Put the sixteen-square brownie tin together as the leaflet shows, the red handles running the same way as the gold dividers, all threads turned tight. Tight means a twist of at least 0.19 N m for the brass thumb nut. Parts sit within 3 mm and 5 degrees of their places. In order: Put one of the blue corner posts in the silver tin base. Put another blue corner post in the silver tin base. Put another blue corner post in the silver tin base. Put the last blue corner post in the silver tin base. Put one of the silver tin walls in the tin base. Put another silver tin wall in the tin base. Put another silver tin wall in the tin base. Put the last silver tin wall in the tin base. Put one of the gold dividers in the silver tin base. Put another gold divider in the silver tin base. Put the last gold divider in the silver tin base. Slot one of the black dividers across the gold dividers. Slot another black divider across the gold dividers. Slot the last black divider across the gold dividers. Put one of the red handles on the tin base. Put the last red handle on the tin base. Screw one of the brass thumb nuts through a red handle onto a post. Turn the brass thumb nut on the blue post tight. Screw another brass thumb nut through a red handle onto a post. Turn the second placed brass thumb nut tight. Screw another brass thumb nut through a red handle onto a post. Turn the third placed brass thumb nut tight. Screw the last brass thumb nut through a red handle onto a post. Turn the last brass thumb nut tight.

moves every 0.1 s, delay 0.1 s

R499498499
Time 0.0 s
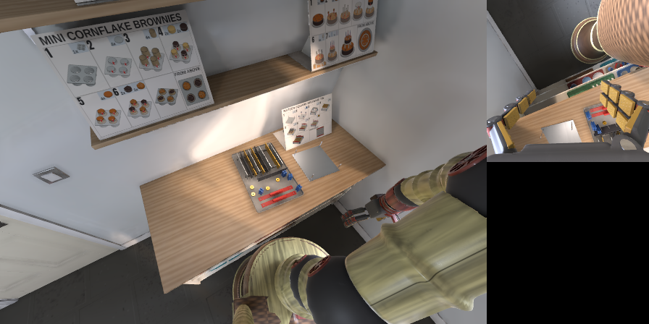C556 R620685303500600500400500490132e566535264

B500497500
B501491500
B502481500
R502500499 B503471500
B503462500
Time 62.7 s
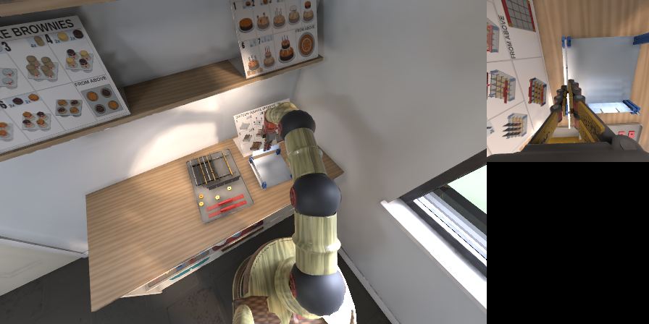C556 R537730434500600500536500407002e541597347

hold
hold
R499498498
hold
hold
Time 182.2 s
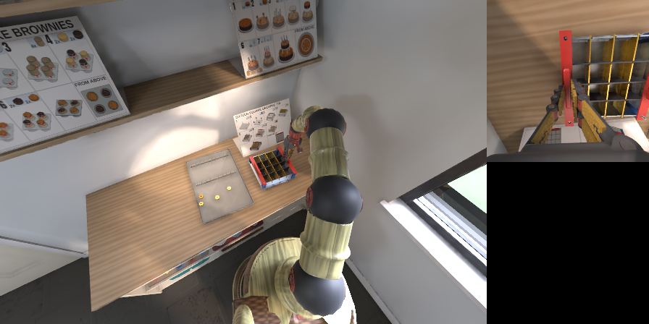C556 R570735419499600501407500463013e559592342

R500502499
R499501500
hold
hold
R499499499
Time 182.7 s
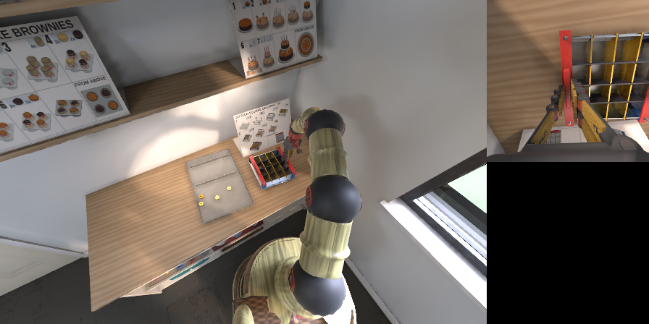C556 R570736420500600501407500463013e559593343

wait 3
R500500499
hold
hold
R500502499
R499503499
R500498499
hold
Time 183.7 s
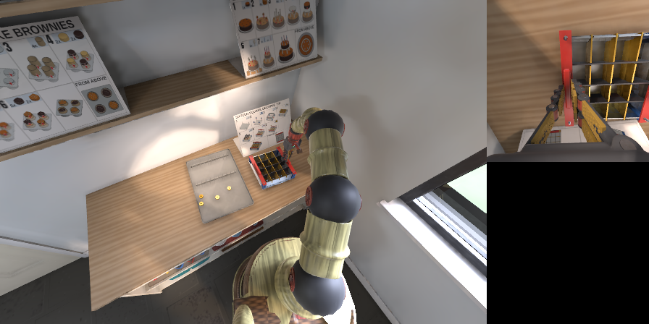C556 R570736420500600501407500463013e559594344

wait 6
R500499499
hold
R499499498
hold
R500499498
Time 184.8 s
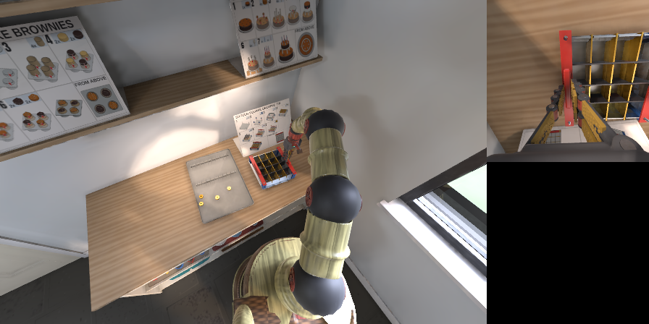C556 R570736419500600501407500463013e559593343

hold
R501500498
R500499499
R500499500
hold
R499499500
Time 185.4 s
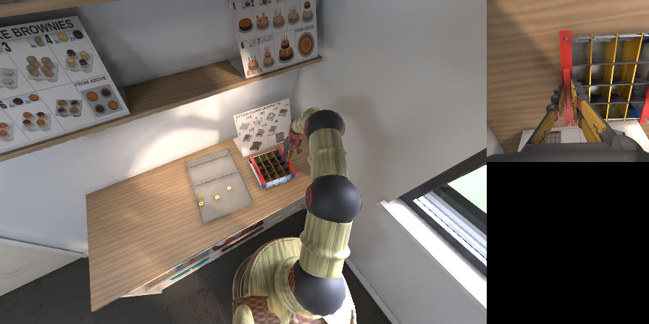C556 R570737419500600500407500464013e559594343

hold
R499499499
hold
R500499498
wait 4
R500500498
R500501498
R500502499
hold
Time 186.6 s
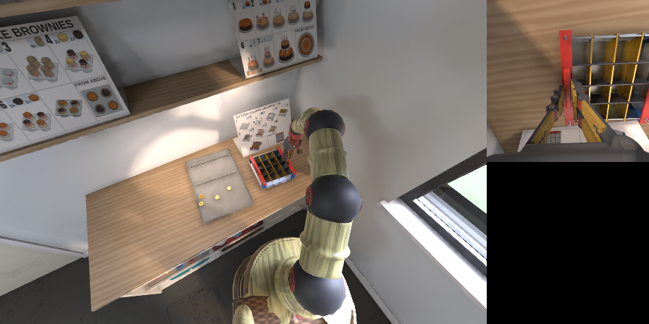C556 R570737419500600501407500463013e559594343

R500498499500500500500
hold
hold
hold
hold
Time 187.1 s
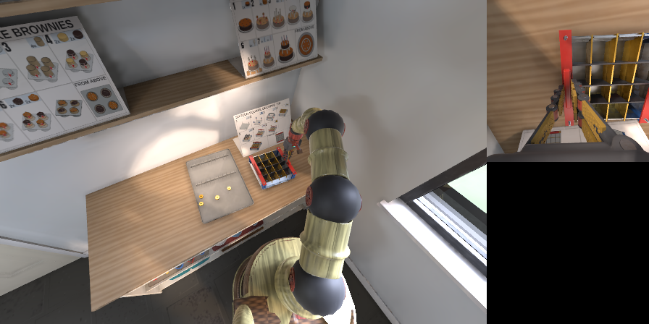C556 R570737419499600501407500463013e559594343

hold
R500498498501500500500
hold
R499499499
hold
R498499499
R499499498
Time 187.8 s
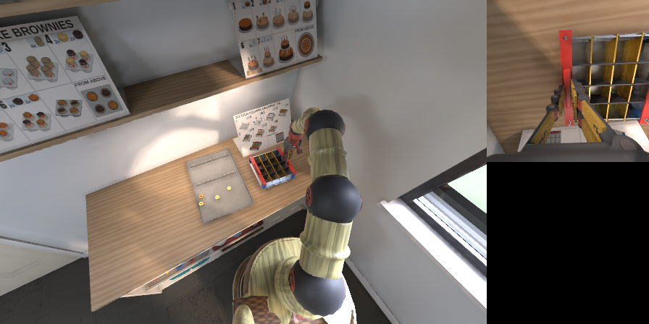C556 R570737419499600501407500463013e559593343

hold
R501498498
R501499499
hold
R500500500
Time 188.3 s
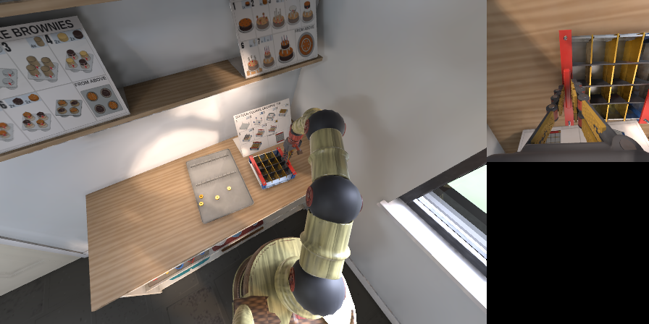C556 R570737419499600502407500463013e560593343

R499499500
hold
R499499499
R499499498
hold
R500500498
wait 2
R499498499500500500500
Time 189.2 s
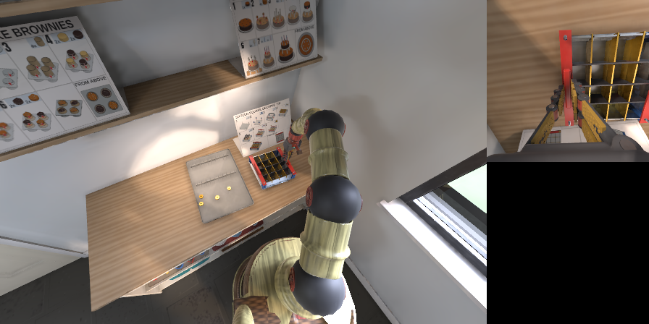C556 R570737419499600502407500464013e559593343

hold
hold
R500498499
hold
hold
hold
hold
R499498498500500500514
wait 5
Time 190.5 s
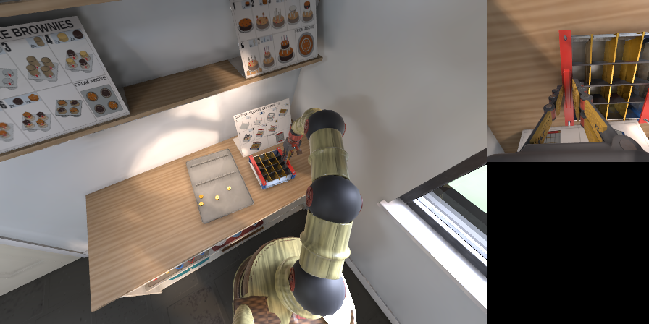C556 R569737419499600502407500464027e559593343

hold
hold
R500488499500498499507
R498478498499495499500
R484469491500491499500
R466471480500486500500
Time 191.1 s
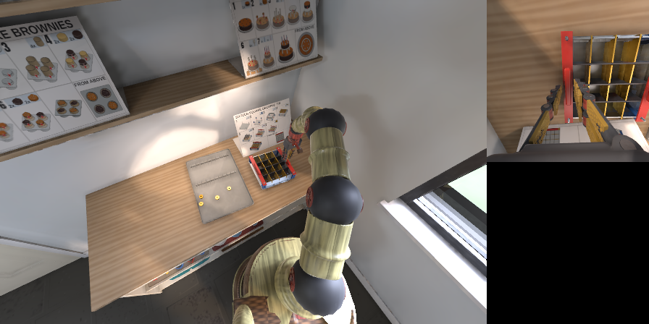C556 R569732419500600501409500459030e557587340

R448478474500482500500
R438489469499478500500
R434497467499475500500
R434499467499473500500
R434499467499472500500
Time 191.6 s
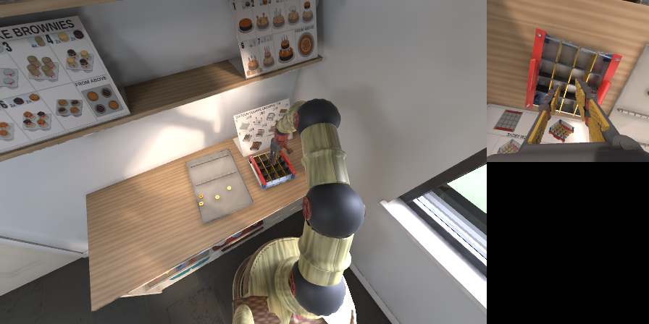C556 R541725405500600502430501429034e541575333

R434499467499471500500
R435499466500470501500
R435499466500471501500
R436498467499472501500
R436500467499473501500
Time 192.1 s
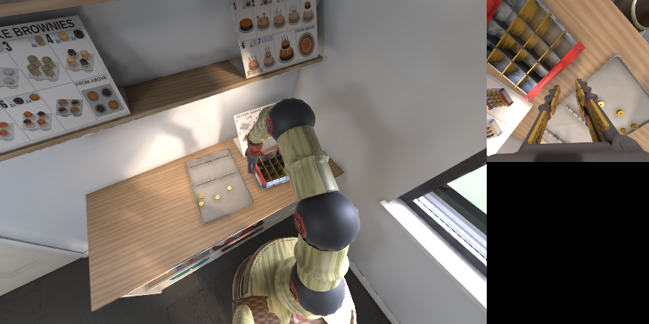C556 R506725388500600502475502403034e522571325

R436505467499475501500
R440512469499477501500
R456525478499481501500
R476535488500486501500
R492533495500492501500
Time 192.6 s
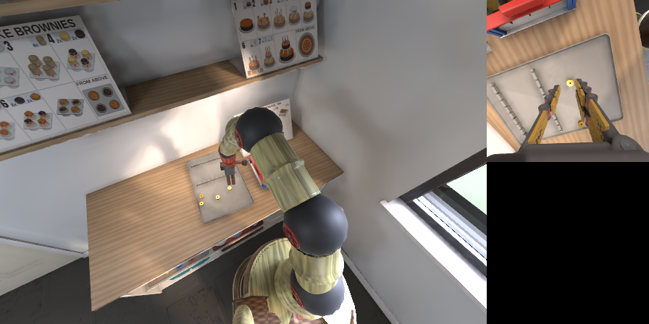C556 R479732375501600500515500401034e506577323

R499521499500496501500
R501509499500498501500
hold
hold
hold
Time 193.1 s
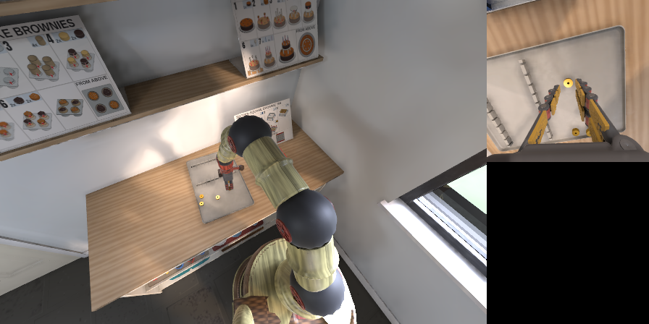C556 R477741373500600500521500402034e504581324

R501499500
hold
R502499500
R503498500
hold
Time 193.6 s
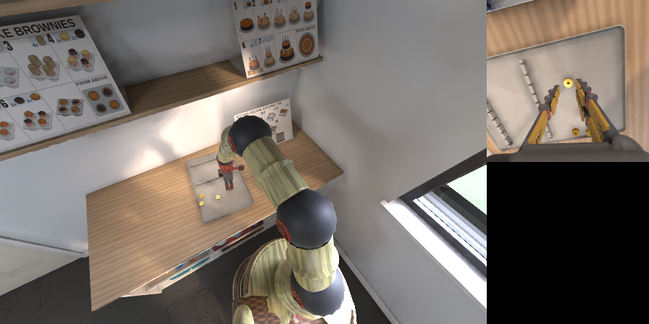C556 R477741374500600500521500402034e505582324

hold
hold
R502510499
R502522499
R503525498
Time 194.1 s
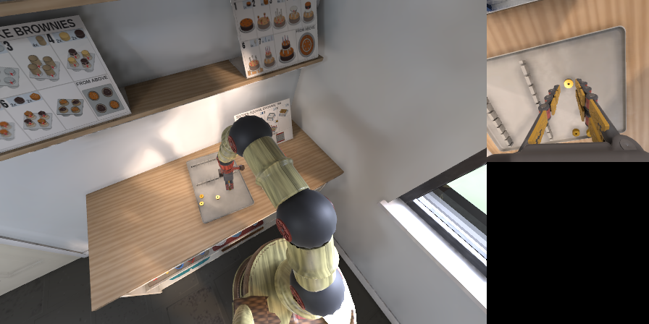C556 R478744374500600500521500402034e504585326

R501518500500500501480
R501509499
hold
hold
hold
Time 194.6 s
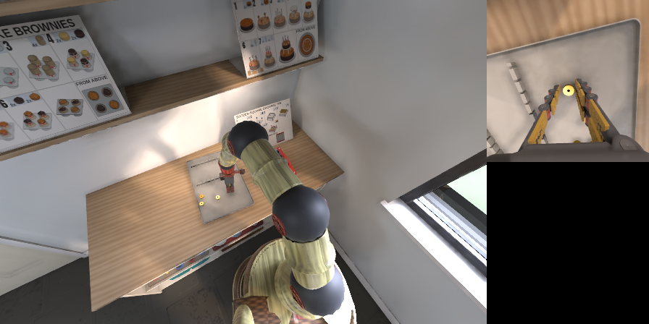C556 R478751374499600500521500402032e503589328

R501499499
hold
hold
hold
hold
